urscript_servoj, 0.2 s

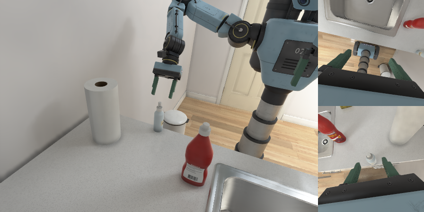R joints 27 114 -52 128 70 -25 36, 365 -467 158, 61 5 -79, 8 -100 0, 62. L joints 112 10 -88 83 111 -98 75, 422 -11 328, 0 0 -100, 0 -100 0, 110. Torso joints 376. Camera 982 -241 506, -79 -30 -53, -39 92 6
servoj([0.4690, 1.9907, -0.8993, 2.2369, 1.2138, -0.4387, 0.6331]) # right
rq_move(111) # right
servoj([1.9526, 0.1726, -1.5413, 1.4507, 1.9365, -1.7054, 1.3094]) # left
rq_move(0) # left
set_torso([0.376])

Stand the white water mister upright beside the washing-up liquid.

servoj([0.4735, 1.9889, -0.9333, 2.2480, 1.1855, -0.4041, 0.6340]) # right
